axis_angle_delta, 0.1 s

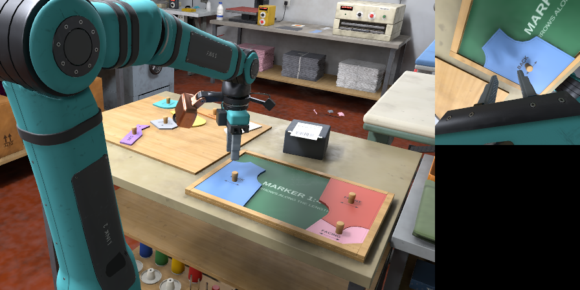R 493 -71 875, 0 -1 -100, -85 -52 0, 42. Camera -429 -352 1322, 86 30 -41, 35 -94 5

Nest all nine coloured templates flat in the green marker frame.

position: 7.4 3.7 0.0; rotation: 0.10 0.07 0.99 2.5
